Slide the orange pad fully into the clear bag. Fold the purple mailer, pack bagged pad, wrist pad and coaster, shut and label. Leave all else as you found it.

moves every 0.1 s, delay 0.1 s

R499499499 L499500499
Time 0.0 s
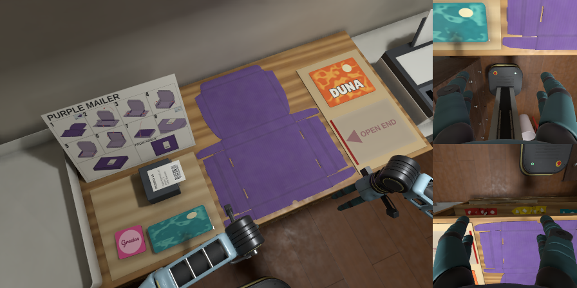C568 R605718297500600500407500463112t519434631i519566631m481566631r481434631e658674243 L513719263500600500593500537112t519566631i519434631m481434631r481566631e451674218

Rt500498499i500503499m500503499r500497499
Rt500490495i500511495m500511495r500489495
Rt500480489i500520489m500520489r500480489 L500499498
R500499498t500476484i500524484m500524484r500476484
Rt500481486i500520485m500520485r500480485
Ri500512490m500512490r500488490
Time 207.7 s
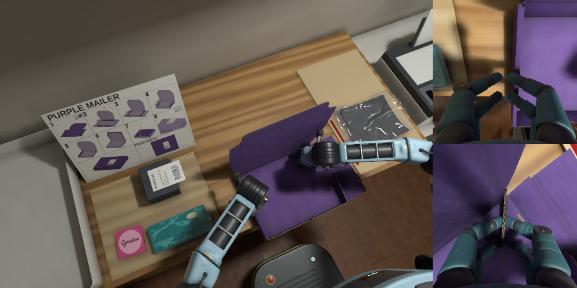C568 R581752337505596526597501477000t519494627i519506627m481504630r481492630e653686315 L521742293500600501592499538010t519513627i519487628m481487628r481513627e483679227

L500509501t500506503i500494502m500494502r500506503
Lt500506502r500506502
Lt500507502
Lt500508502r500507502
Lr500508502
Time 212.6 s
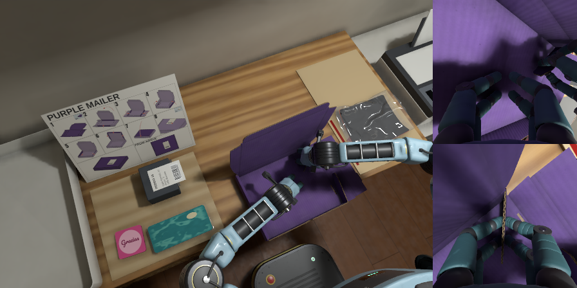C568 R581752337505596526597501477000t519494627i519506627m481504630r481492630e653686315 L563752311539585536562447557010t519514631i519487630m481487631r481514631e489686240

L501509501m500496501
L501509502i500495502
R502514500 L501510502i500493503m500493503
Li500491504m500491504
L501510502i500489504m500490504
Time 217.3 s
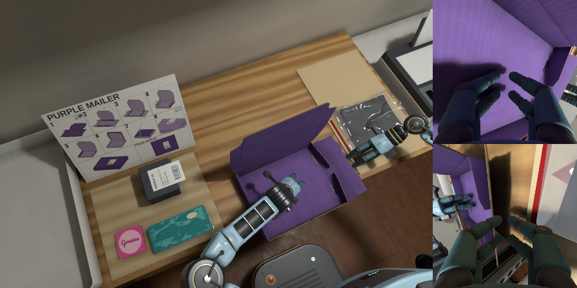C568 R621747334432565467560576525007t519488631i519511631m481511631r481489631e705702293 L563751311540584536562446557013t519514631i519485631m481485631r481514631e488686239

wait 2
R492502499501500501500
R483505496502501501500t500499500i500502500m500502500r500498500 Li500474503m500474504
R478507494501501504500e497500504
R478506493499501507500t500497500i500502500m500502500r500498500
R481504493497501510500t499496500i500503500m500503500r500497500
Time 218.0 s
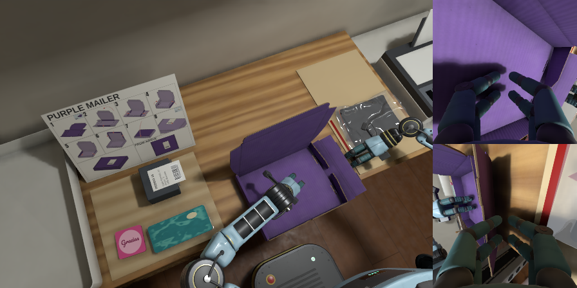C568 R616749333429563468558578526009t519488631i519513631m481513631r481488631e704702293 L563752311540584536562446557013t519514631i519485631m481485631r481514631e488686239

R484502493496500510500 Li500474504m500474504
R486500494496500510500t500494500i500504500m500504500r500495500 Li500475504
R488498495496500509500t500495500r500497500 Lm500475504
R490497496496500509500t500492500i500505500m500505500r500495500
R491497496496500509500i500503500m500503500r500497500
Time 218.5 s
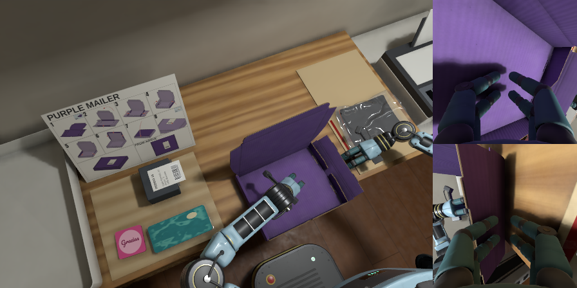C568 R610749330421551465546586521020t518481631i519517631m481517631r481483631e703703294 L563752311540584536562446557013t519514631i519485631m481485631r481514631e488686239

R490496496496500508500t500492500i500505500m500505500r500495500
R488496494497500506500t500493500 Li500476504
R486495493t500492500i500505500m500505500r500495500 Lm500476504
R484495493499500502500t500492500i500504500m500504500r500496500
R482495492501500499500m500504500
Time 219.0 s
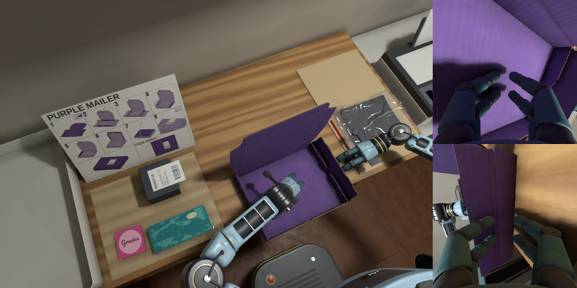C568 R606747328417542463538591517033t518474630i519523631m481523631r481477631e702705295 L563752311540584536562446557013t519514631i519485631m481485631r481514631e488686239

R479495491503500495500t500494500i500503500r500498500
R478496490505500488500t500496501i500502500 Li500477504
R479497491507500483500t500498501i500498500m500498500r500501500 Lm500477504
R481499492509500479500t500507499i500490497m500490497r500505499
R484500493511500478500t500515497i500481494m500481494r500511497
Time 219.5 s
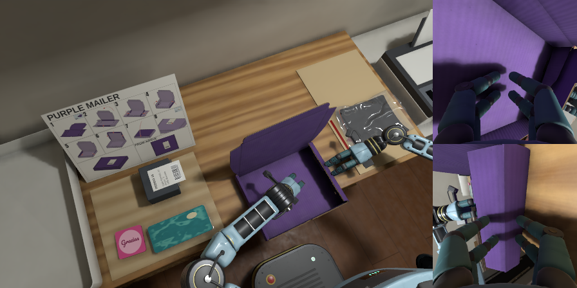C568 R599745325423554465549584522041t518468631i519525631m481525631r481483628e700703297 L563752311539585536562447557013t519514631i519485631m481485631r481514631e488686239

R487501494511501477500t500503500i500503500m500503500r500490503
R489502495511501477500t500499501i500508502m500508502r500486505e483483513 Li500478504e501504503
R489504496511500477500t500496502i500510503m500510503r500483506e480482515 Lm500478504
R491506497511500477500t500500501r500486504
R493506497511500477500i500504501m500504501
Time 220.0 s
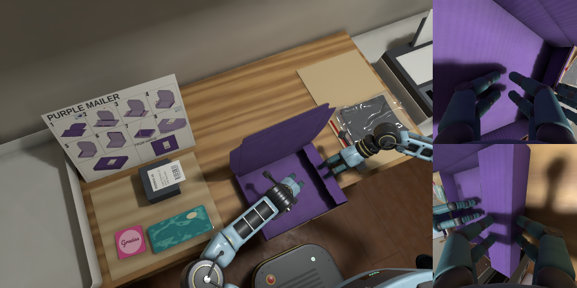C568 R595745324445580475573560533036t518474631i519526631m481526631r481474631e694697303 L563752311539585536562447557013t519514631i519485631m481485631r481514631e488686239

R494506498510501477500t500502500i500494499m500494499r500506499 Lm500478504
R494506498510501477500t500504499i500489497m500489497r500514497
R495507499510500477500m500488497 Li500479504
R495508499511500477500m500490498r500508498 Lm500479504
R495509499511500477500r500505499
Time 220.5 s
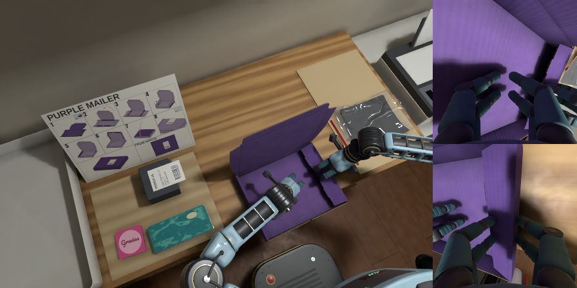C568 R594748323474596488587529539031t518478630i519525631m481524631r481477631e683691309 L563752311539585536562447557013t519514631i519485631m481485631r481514631e488686239

R496508499509500482500r500504499
Rm500493498
Ri500494499r500502500
Rt500499501i500496500m500495499r500500501 Li500480504
Rt500498501i500497500m500497500r500498501
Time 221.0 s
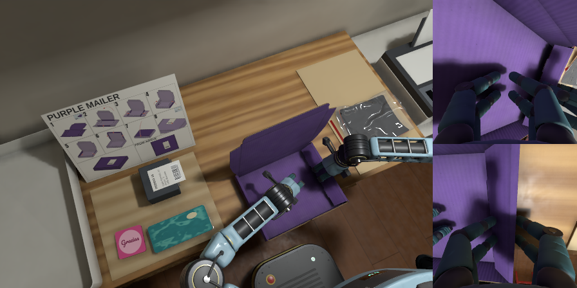C568 R594749323492600497591509541028t518479630i519523630m481523630r481479630e673687312 L563752311539585536562447557012t519514631i519485631m481485631r481514631e488686240

Rt500497501i500498500m500498500 Lm500480504
R498506500500500498500t500501500i500495499m500495499r500500501
R499511500502500494500t500502499i500493498m500492498r500501500
R501515501504500491500e484495503 Li500480504
R502516502r500501500e489496502
R503512502t500501500r500502500e496500501
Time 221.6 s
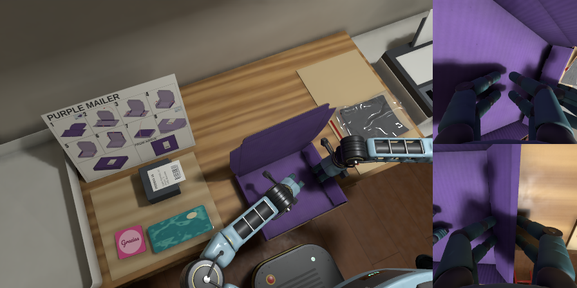C568 R594751323497600498591504541027t518479629i519523630m481523630r481479630e670686313 L563752311539585536562447557012t519514631i519486631m481486631r481514631e488686239

R504508502t500502500i500494499m500493499r500504500 Li500480504
R504505502i500494499m500493498r500505499
R504504502t500504499i500494499r500506499
Rt500504499i500494499m500494498r500508498
R503503502t500505498i500494498m500494498r500509497
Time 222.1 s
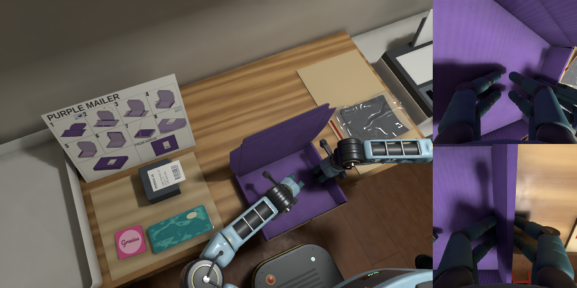C568 R595753324500600500591500541022t518480629i519518629m481518629r481480630e670686313 L563752311539584536562446557012t519514631i519486631m481486631r481514631e488686239

Rt500506498i500493498m500493498r500510497
R503503502i500492498m500492498r500512497 L499511500
R503502502t500507498i500491497m500491497r500513496
R504502502t500508498i500491497m500490497r500514496
Rt500509497i500490496m500490496r500516494
R503501502t500509497i500489496m500489496r500516494
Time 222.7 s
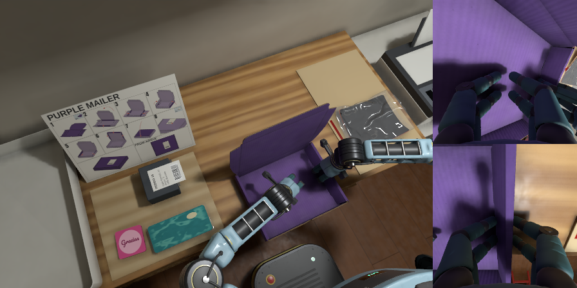C568 R596753324500600500591500541019t518481629i519516629m481516629r481481630e670686313 L563752311540584536562446557011t519514631i519487631m481487631r481514631e488686239

R502500502t500510496i500488495m500488495r500518493
R502499502t500511496i500487495m500487495r500519493 Li500478504
R502498501t500512496i500486494m500486494r500520492
Rt500512495i500485493m500485493r500521491 Lm500478504
Rt500513495i500484493m500484493r500522490
Ri500483492m500483492r500523489
Rt500514494i500481491m500481491r500524488
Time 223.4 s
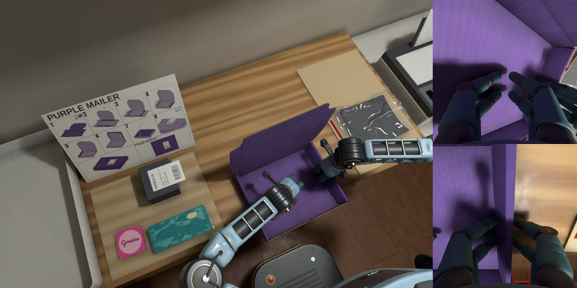C568 R596753324500600500591500541017t518482629i519515629m481515629r481482630e671686313 L563752311540584536562446557011t519514631i519487631m481487631r481514631e488686239

Li500477505m500477505
Rt500515493i500479490m500479490r500526487
hold
Rt500516493i500478489m500477489r500528486 Lm500477504
Rt500517493i500477488m500477488r500529485 L500511500i500477504
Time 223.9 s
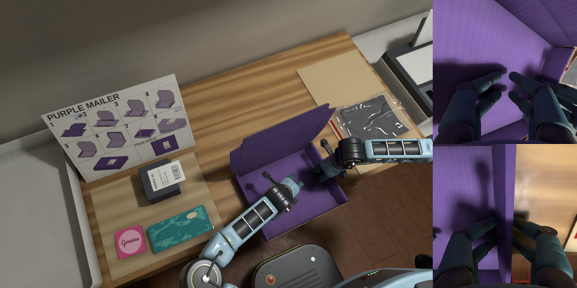C568 R596753324500600500591500541016t518483628i519515629m481514629r481482629e671686313 L563752311540584536562446557011t519514631i519487631m481487631r481514631e488686239

Rt500518492i500476487m500476487r500530484 Lm500477504
R501499501i500475486m500475486r500530483 Li500476504
R501500501t500517492i500474485m500474485r500529483 Lm500476504
R499501500i500474485m500474485
R497501499i500476485m500475485r500522486
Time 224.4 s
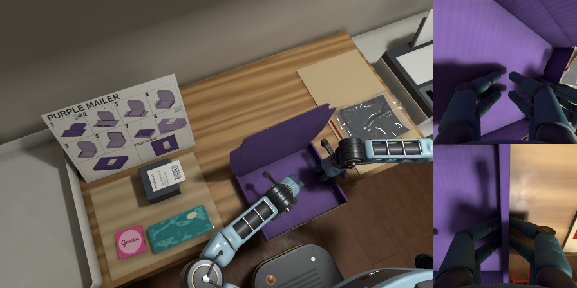C568 R597753324500600500591500541003t518491626i519510627m481510627r481491627e671686313 L563752311539585536562447557012t519514631i519486631m481486631r481514631e488686239

R497502499i500475484m500474484r500523485
Rt500512493i500474483m500473483r500524484
Rt500513493i500473482m500473482r500525484
Ri500472481m500472481r500526483
Rt500514492i500471480m500471480r500526482
Rr500527482
Lm500478504
hold
R498501500 Li500478504
R499501500
hold
R500501501 Lm500478505
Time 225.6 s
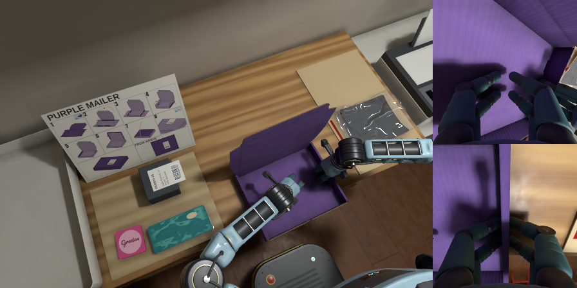C568 R597754324500600500591500541003t518491625i519510627m481510627r481491627e670686313 L563752311539585536562447557012t519514631i519486631m481486631r481514631e488686239

hold
R500500501
R499499500
R499498500
R499497500
R499496500
hold
hold
Lm500477505
Li500477505
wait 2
R500500500
hold
Lm500477504
hold
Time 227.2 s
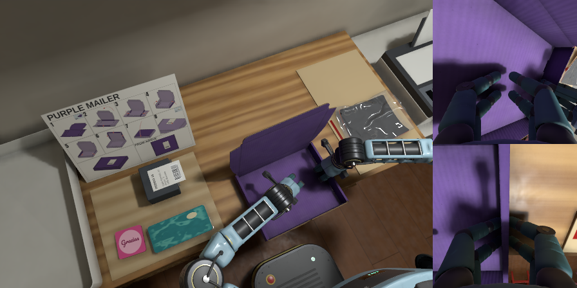C568 R597754324500600500591500541003t518491625i519510627m481510627r481491627e671686313 L563752311539585536562447557011t519514631i519486631m481486631r481514631e488686239

Rt500513494r500527482
R499498500t500512494i500473482m500473482r500526483 Li500476504
R499497500t500510495i500478486m500478486r500521487 Lm500476504
R499495500t500504498i500491496m500491496r500508496
R499492500t500499500i500501500m500501500r500499500
R500482500t500499500i500502500m500502500r500499500 L500511500
R501470501
R507469503
R513473506
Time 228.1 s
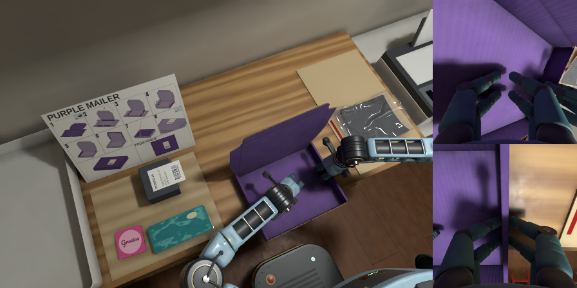C568 R597748324500600500591500541008t518488626i519513628m481513628r481488628e671685312 L563752311539585536562447557011t519514631i519486631m481486631r481514631e488686239

R514486507t500501499m500499500
R510498505i500501500m500501500r500500499
R504507503t500496503i500504502m500504502r500495502 Li500476503
R501511501t500493504i500506503m500507503r500493503
R500510500t500492504i500507503m500507503r500493503 Lm500476503
